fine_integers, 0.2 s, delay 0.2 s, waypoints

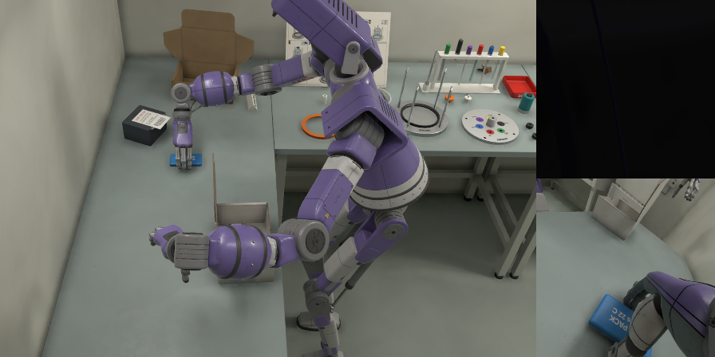R 523 -210 817, 0 0 -100, -5 100 0, 72, tips 15 3 124, 21 90 125, 4 90 125, -12 91 122. L 490 444 1063, 9 -16 -98, -50 85 -19, 96, tips 15 12 123, 21 -104 125, 4 -106 125, -13 -107 122. Base. Camera 336 1347 2137, -4 -74 -67, -100 2 4
52338,-21021,81707,744,-31400,18,7169,1482,331,12446,2093,9009,12546,421,8990,12522,-1224,9094,12183,49000,44353,106290,-8063,29748,-2785,9600,1473,1180,12298,2134,-10441,12469,411,-10598,12536,-1270,-10693,12168,0,0,0

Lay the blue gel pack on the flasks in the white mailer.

52411,-21067,81714,745,-31414,38,5808,1482,831,12446,2090,8389,12547,421,8377,12526,-1224,8594,12183,49025,44326,106241,-8073,29795,-2729,9600,1468,1221,12376,2133,-10550,12457,387,-10584,12550,-1266,-10690,12171,3,19,-3
